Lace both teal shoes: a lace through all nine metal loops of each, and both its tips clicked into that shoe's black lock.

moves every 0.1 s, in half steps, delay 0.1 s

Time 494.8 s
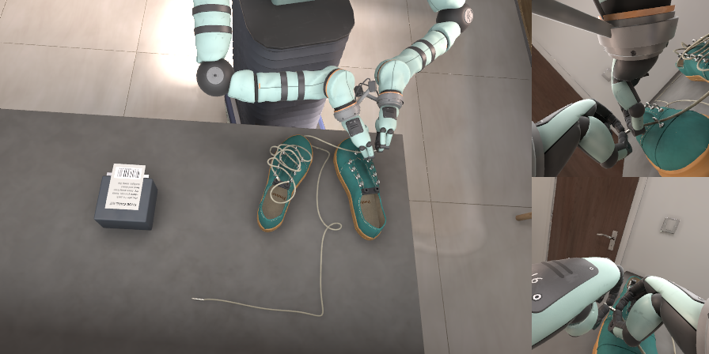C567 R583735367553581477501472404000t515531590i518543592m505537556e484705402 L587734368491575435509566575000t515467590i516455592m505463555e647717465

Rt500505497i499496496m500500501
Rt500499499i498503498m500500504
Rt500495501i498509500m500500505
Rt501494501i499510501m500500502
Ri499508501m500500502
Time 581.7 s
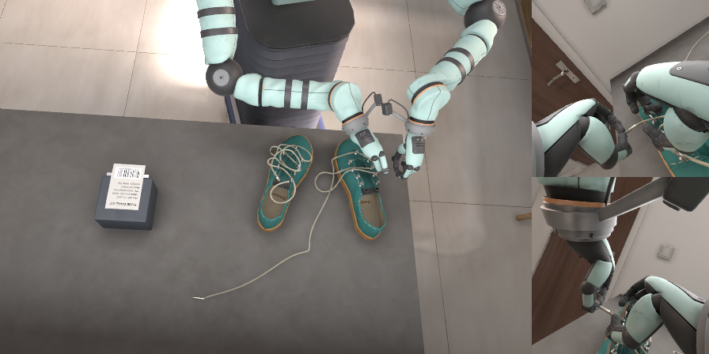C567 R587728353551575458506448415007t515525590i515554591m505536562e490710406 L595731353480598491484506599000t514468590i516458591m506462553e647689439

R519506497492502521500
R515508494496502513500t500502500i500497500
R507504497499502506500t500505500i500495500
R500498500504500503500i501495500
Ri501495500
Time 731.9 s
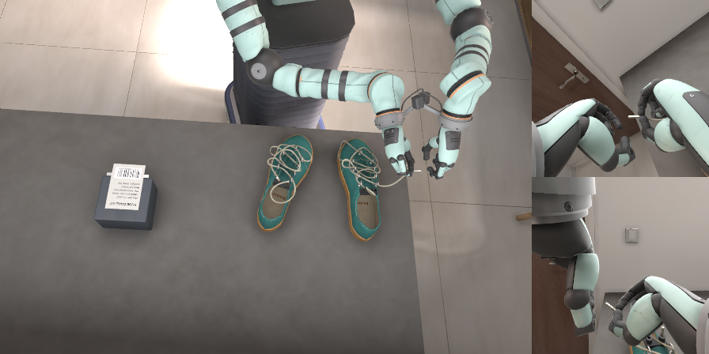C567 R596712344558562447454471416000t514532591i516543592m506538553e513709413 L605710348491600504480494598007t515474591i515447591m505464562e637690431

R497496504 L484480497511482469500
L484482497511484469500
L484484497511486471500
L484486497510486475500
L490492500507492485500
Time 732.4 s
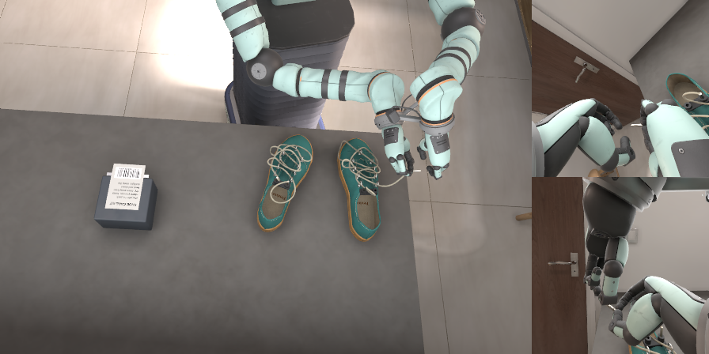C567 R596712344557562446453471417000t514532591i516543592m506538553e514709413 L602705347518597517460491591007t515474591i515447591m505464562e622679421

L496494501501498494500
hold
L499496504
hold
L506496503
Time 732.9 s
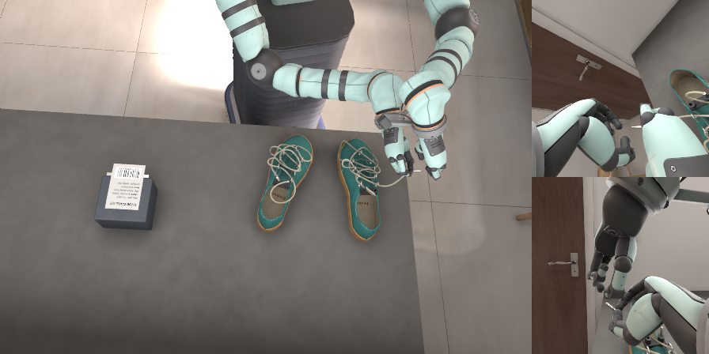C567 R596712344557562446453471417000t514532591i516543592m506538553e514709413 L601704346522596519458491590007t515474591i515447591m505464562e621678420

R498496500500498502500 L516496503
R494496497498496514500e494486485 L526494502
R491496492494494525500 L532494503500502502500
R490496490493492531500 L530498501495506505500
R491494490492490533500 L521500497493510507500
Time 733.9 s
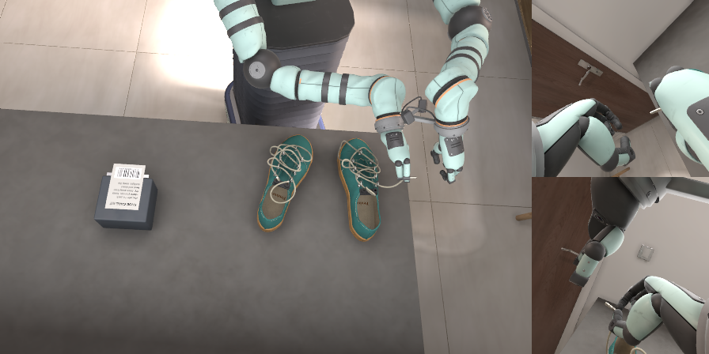C567 R592712339532576444483447417000t514532591i516543592m506538553e511702407 L610706344512599507470497595007t515474591i515447591m505464562e633683426

R491496494492492533500e499474484 L495508495487514514500
R489496494492492533500t502507496i502494495 L495506495487514514500
R492496497494490534500 L495508495488514512500
R492496497495490532500t501506497i500494496 L495510493490514512500
R490496496493492531500 L493508493490512512500
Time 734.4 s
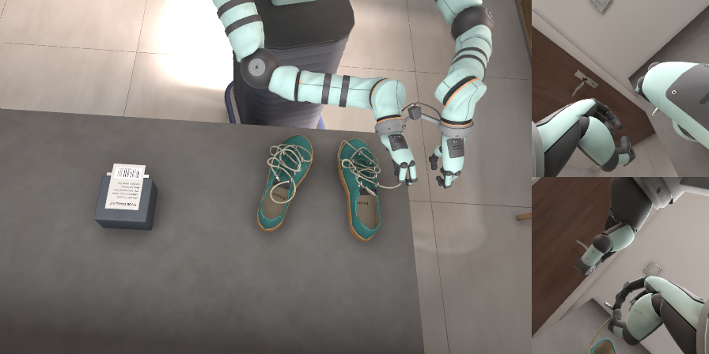C567 R590713337512580441509440421000t515532591i521542591m506538553e510697403 L608709341501600495484505599007t515474591i515447591m505464562e637688431

R490496498492492533500t501507497 L493508495488512512500
R492498499492492533500 L493510495488514512500
R492498501492490533500e500480490 L493510493488514512500
R492498501492490533500e498480489 L493512493488514510500
R490498500492492533500e499484492 L491512492488514510500
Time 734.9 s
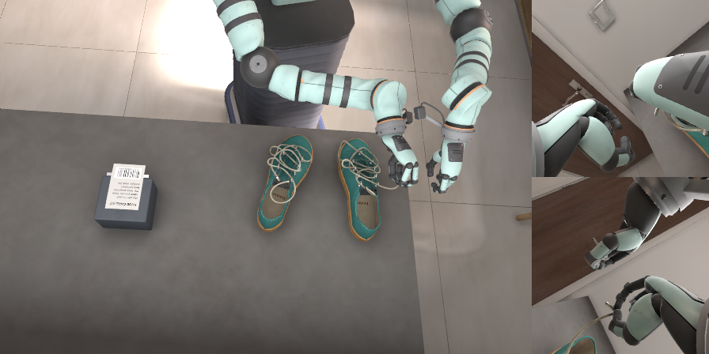C567 R587713336492575435535441427000t514532591i519543592m506538553e509693401 L607713338488598486495514599007t515474591i515447591m505464562e639693434

R491496503492492533500e501484494 L491512492486514510500
R491498505494490534500 L491514490486514508500
R491498505493490531500 L490516490486514508500
R491498505493492531500 L487518492486514508500
R493498505492492533500 L488518490487514506500
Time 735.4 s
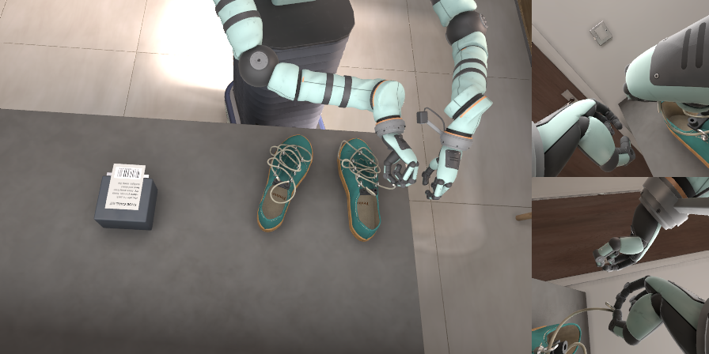C567 R585713336476565428558450436000t514532591i519543592m506538553e509689399 L604718335477594476507526596007t515474591i515447591m505464562e638698437

R493500507492492533500 L488520490485514504500
R491498507492492533500 L486522489484514501500
R491498507492492533500 L484524487484514501500
R491500507494490534500e501482494 L482526487484516501500
R491500507495490532500e499480494 L482526489484516499500
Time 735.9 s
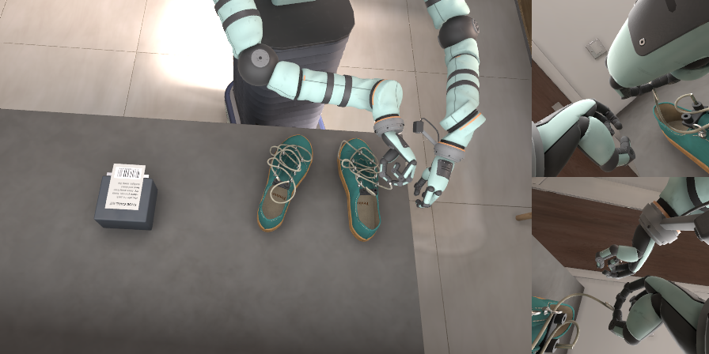C567 R583713337463549421576468444000t514532591i519543592m506538553e508687398 L601725331471590467519539590007t515474591i515447591m505464562e635702437

R491498507493492531500e501486496 L482526489484514499500
R491502507492492533500 L482526487484514499500
R491508507492492533500 L482526487484514499500
R491518507493492531500 L484524487484514499500
R491526505493492527500 L484522489484514499500
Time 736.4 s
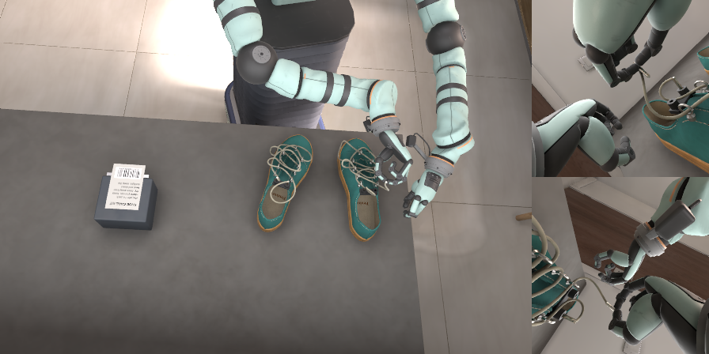C567 R581714338457530415588490453000t514532591i519543592m506538553e508685397 L596733326466584458531552579007t515474591i515447591m505464562e626706434

R493530503497496518500 L485518491486512500500
R497532504499498508500 L489512494490508498500
R497520504499498504500 L494504499
R497504504 L497498504
hold
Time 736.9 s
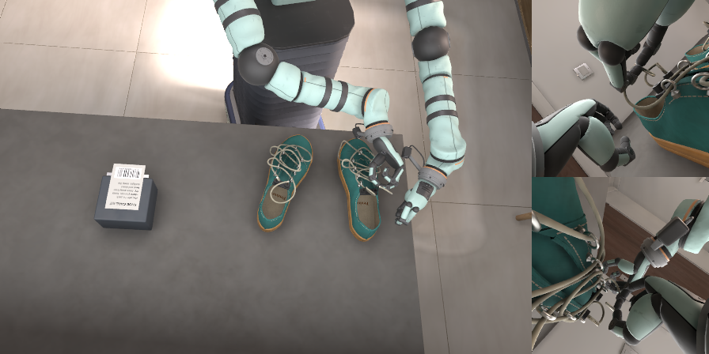C567 R580722338457523413590500456000t514532591i519543592m506538553e508687399 L594737323462580454537559572007t515474591i515447591m505464562e619706431

hold
hold
hold
R498498500
R500498498t501506497
R500498500
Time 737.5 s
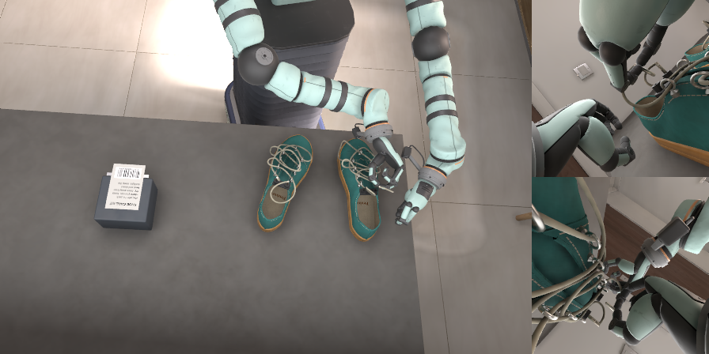C567 R580722338457523413590500456000t514532591i519543592m506538553e509687399 L594737323463581454537558572007t515474591i515447591m505464562e620706431

hold
Rt501505497i498495497
hold
hold
hold
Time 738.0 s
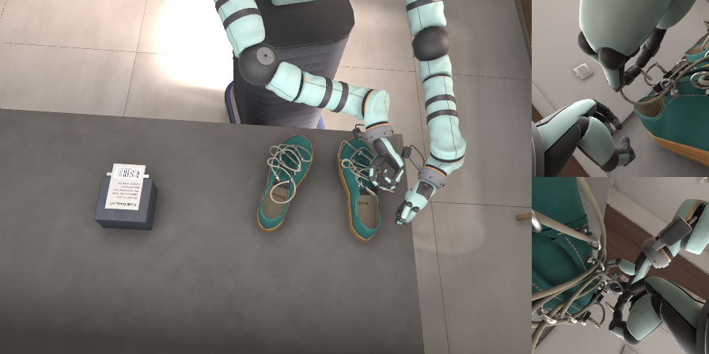C567 R580722338457523413590500456000t514532591i516543593m506538553e509687399 L594737323463581454537558572007t515474591i515447591m505464562e620706432

hold
R498500500
R497504495
hold
hold
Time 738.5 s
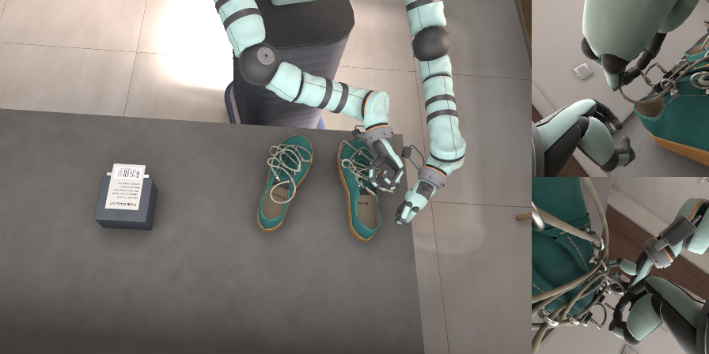C567 R580723337457523413590500456000t514532591i516543592m506538553e509687399 L594737323463581454537558572007t515474591i515447591m505464562e620706431

hold
R499500506
R498502510
hold
hold
hold
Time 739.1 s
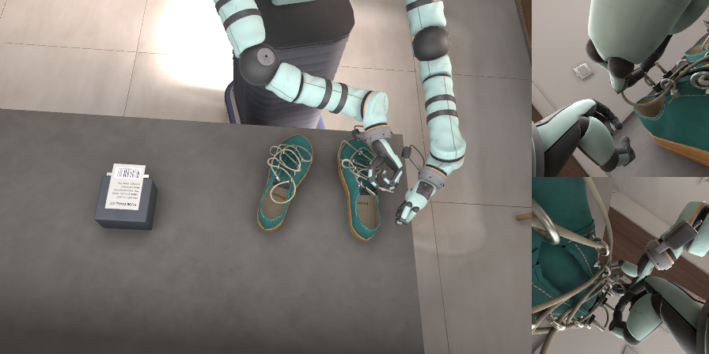C567 R580724338457523413590500456000t514532591i516543592m506538553e509688399 L594737323463581454537558572007t515474591i515447591m505464562e620706432

R499496508
R500496512e504496499
R498496510
hold
hold
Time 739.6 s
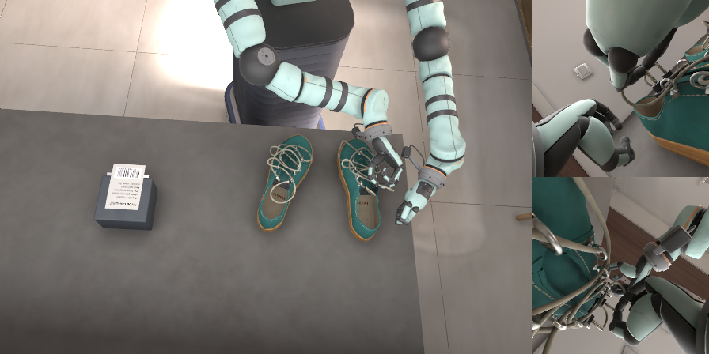C567 R580724339457523412590500456000t514532591i516543592m506538553e509688399 L594737323463581454537558572007t515474591i515447591m505464562e620706432

hold
R498496500
hold
R498496500
hold
R498500502
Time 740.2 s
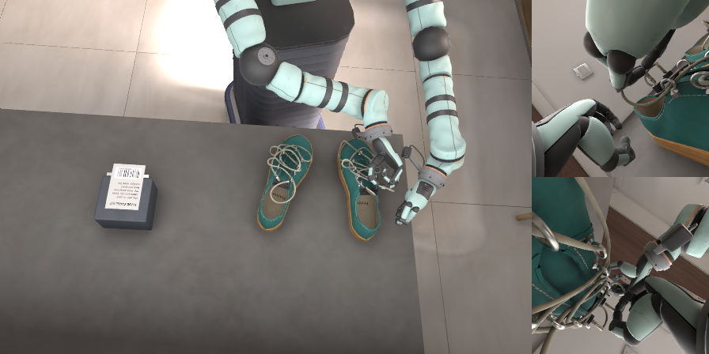C567 R580724339457523413590500456000t514532591i516543592m506538553e509687399 L594737323463581454537558572007t515474591i515447591m505464562e620706432

R498502502
R498504502
R497504504
hold
R498502502
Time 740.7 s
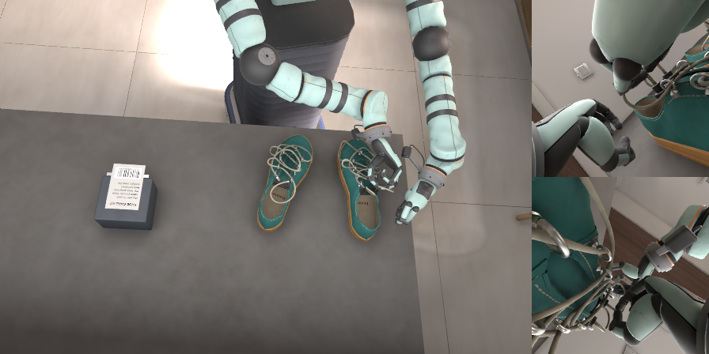C567 R580725339457523413590500456000t514532591i516543592m506538553e509688399 L594737324463581454537558572007t515474591i515447591m505464562e620706432

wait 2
Rt501506497i501494496
Rt502509495i502492494
hold
R498502502
R498506502
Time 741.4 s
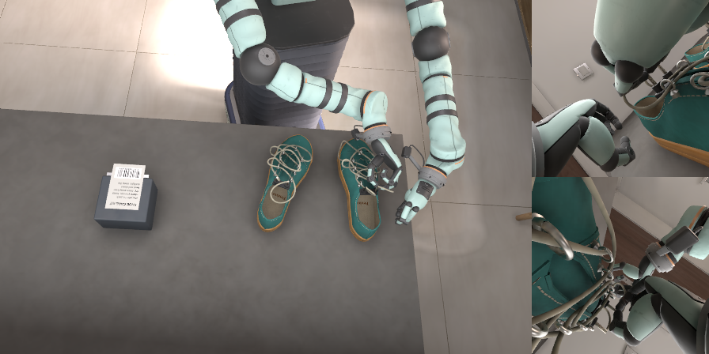C567 R580725339457523413590500456000t514532591i516544592m506538553e509688399 L594737324463581454537558572007t515474591i515447591m505464562e620706431

R498508502
R498510502
R498512502
R498508502
R498506502
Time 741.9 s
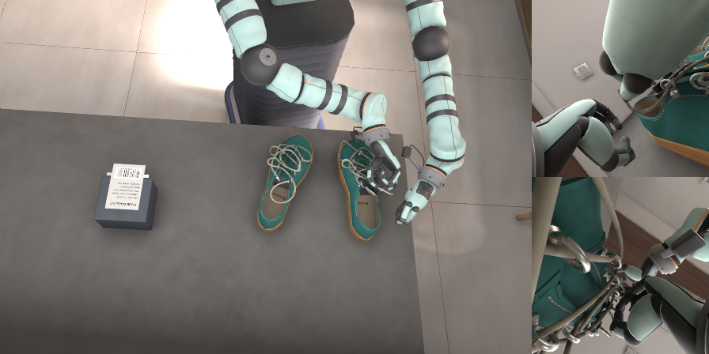C567 R580727339457523413590500456000t513533590i516544592m506538553e510689400 L594737324463581454537558572007t515474591i515447591m505464562e620706431

R498506502
hold
hold
hold
R498498500500500500500
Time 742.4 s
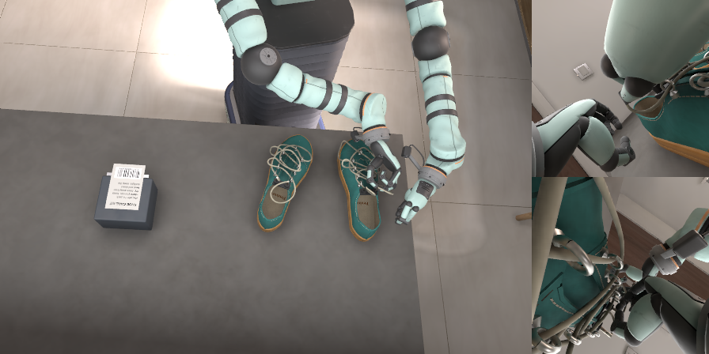C567 R580727339457523413590500456000t512533590i516544592m506538553e510689400 L594737324463581454537558572007t515474591i515447591m505464562e620706431

hold
R498498502
hold
R498496502
hold
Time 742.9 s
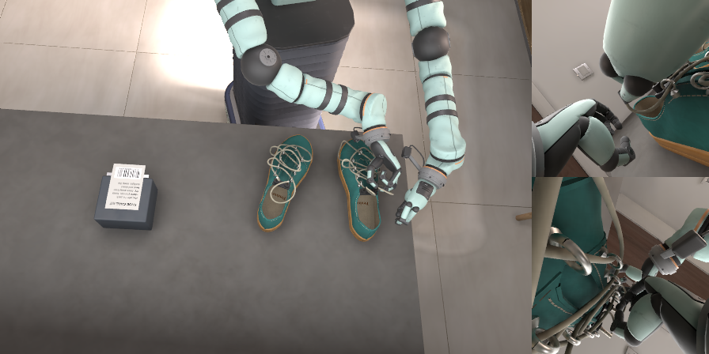C567 R580727339457523413590500456000t512533590i516544592m506538553e510689400 L594737323463581454537558572007t515474591i515447591m505464562e620706431

hold
hold
hold
Rt502504498i501495497
Rt499500500i500499500
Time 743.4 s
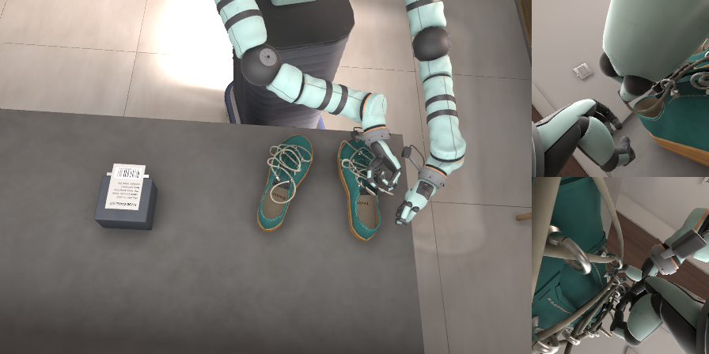C567 R580727339457523413590500456000t513533590i516544592m506538553e510689400 L594737323463581454537558572007t515474591i515447591m505464562e620706432

Rt500499500i500501500
Rt500498500i500502500
Rt500497500i499503500
Rt500497500i499503500
Rt501494501i499508500m500499503
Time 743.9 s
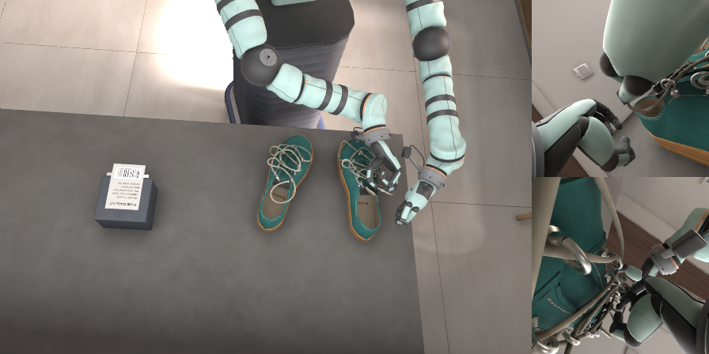C567 R580727339457523413590500456000t512530590i515546592m506538553e510689400 L594737323463581454537558572007t515474591i515447591m505464562e620706432

Rt502496500i499507499m500500505
Rm500500505
Rm499500505
R501496508m499499504
R505496519m500499503
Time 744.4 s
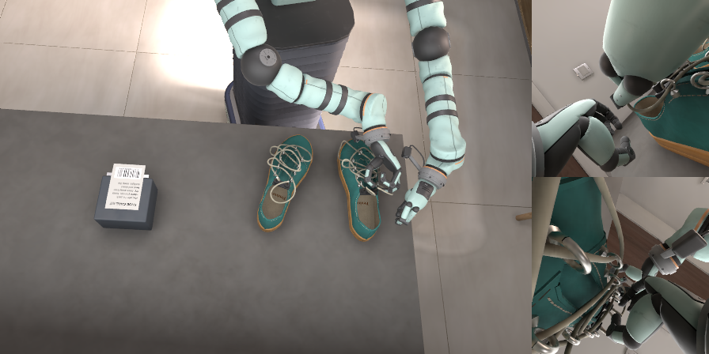C567 R581727339457523413590500456007t514526590i515554592m505537560e510689400 L594737323463581454537558572007t515474591i515447591m505464562e620706432

R508488526
R509472528m500500501
R508464524m500500501
R504464515
R501472508
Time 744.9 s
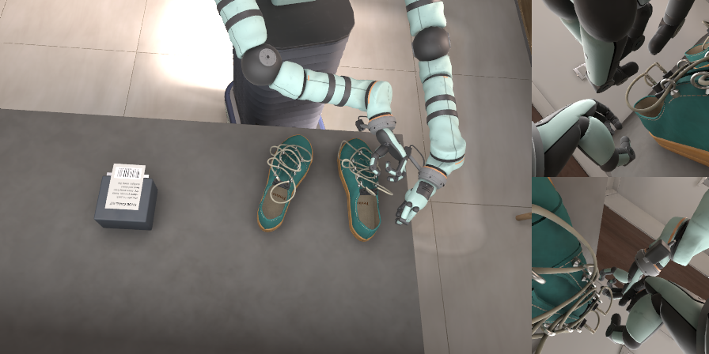C567 R583721345457523413590500456007t514525590i515554592m505536562e510689400 L594737323463581454537558572007t515474591i515447591m505464562e620706432

hold
hold
hold
R490478509506502491500 L509478508502496500500
R482460513512506480500e474490487 L522458516504492503500
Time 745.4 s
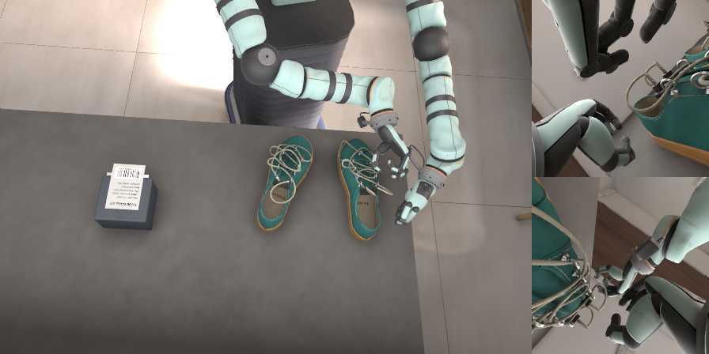C567 R583719345457524413590499456007t514525590i515554592m505536562e510688399 L594737323463581454537558572007t515474591i515447591m505464562e620706432

R473452516515508474500 L532442528506488503500
R469450515515508470500t500497500i499503500 L540432537509484506500t500503499i500497500
R463454512515508470500t500491500i499509500 L538434551511480508500t499509500i499491500
R458462509515508470500t500491501i499509500 L534438563513476508500t499509500i498490500e571494551
R454470506518510468500t499492501 L528446576515474509500t499508500e555506556
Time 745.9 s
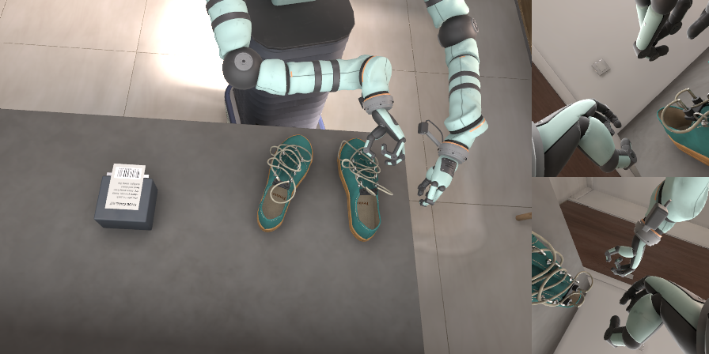C567 R575708349461547421584483449015t514520590i514559592m505536562e500688396 L605721333466583455522554581015t514480591i514441592m505464562e638705441

R451476504518510468500t500496500 L524450583515474509500e543514556
R447482501518508468500i500501500 L522454585515472509500i500499500
R445488499518508468500e443510498 L522456585517472509500
R444490497515510470500 L522456585517472509500
R444492497515510470500 L523458581515474507500
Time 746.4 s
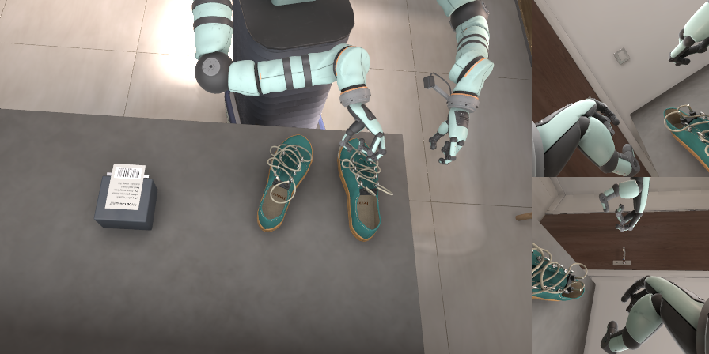C567 R561704349475571435571468437022t514515591i514564592m505536562e482692395 L612708358471586458492541591023t514485591i513436592m505464562e653708460

R444494497518508468500 L519466566513480506500
R442496496518508468500 L512474547510486504500
R442496496518510468500t499500500 L504486523506492501500
R442496496518510468500e438506516 L501494506
R442496496517508470500
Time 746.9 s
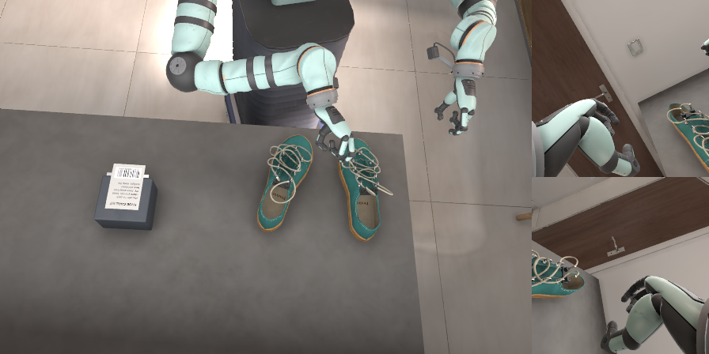C567 R547703349492585448556461427022t514515591i514564592m505536562e469696399 L616703369473588461480535592023t514485591i513436592m505464562e657705464

R442496496517508470500
R441496498518508468500
R441496498518508468500
R444496497518508468500
R444496497518508468500
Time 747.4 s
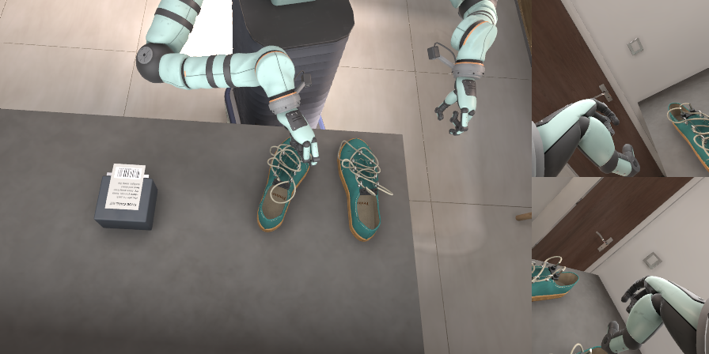C567 R531703348518592464536460416022t513515591i514564592m505536562e448697407 L616703368473588461480535592023t514485591i513436592m505464562e657705464

R442496496518510468500
R443498498515508470500
R454498498512506476500
R466496498511506482500
R482496501506504489500
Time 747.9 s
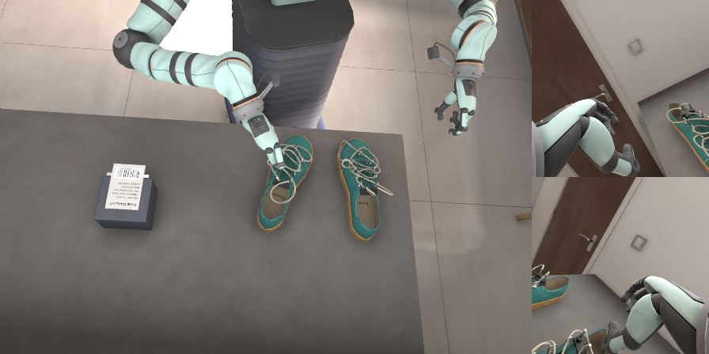C567 R518703347539589475520465408022t513515591i514564592m505536562e436697416 L616703368473588461481535592023t514485591i513436592m505464562e657705464

R494498501 L500498502
R500498502
hold
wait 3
R502498502
hold
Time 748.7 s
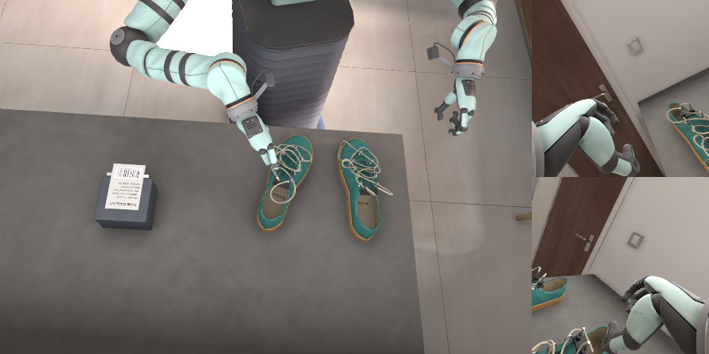C567 R518703347540588475519465408022t513515591i514564592m505536562e436698417 L615703368474588461481534592023t514485591i513436592m505464562e657705464

hold
hold
hold
hold
hold
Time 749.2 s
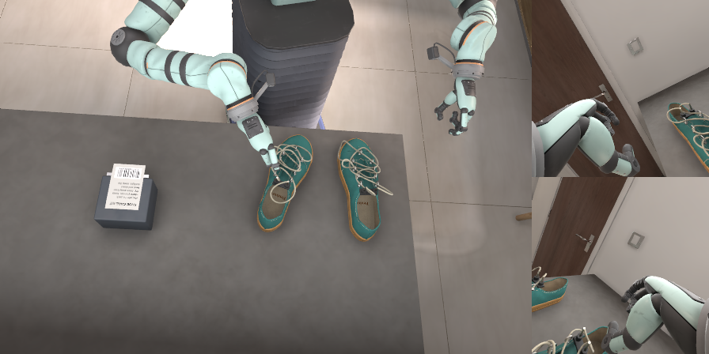C567 R518703347540588475519465408022t513515591i514564592m505536562e436698416 L615703368474588461480534592023t514485591i513436592m505464562e657705464

hold
hold
hold
hold
hold
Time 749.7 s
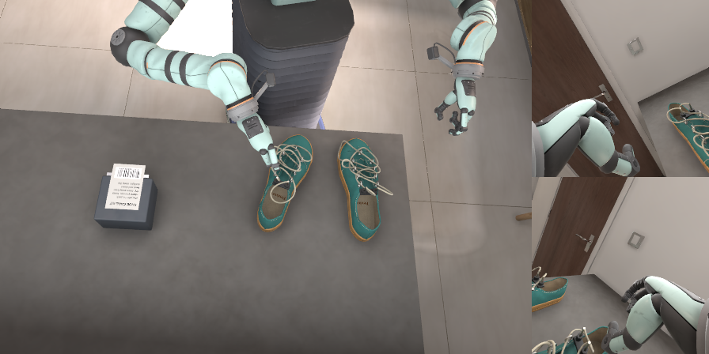C567 R518703347540588475519465408022t513515591i514564592m505536562e436698416 L616703368474588461480534592023t514485591i513436592m505464562e657705464

done
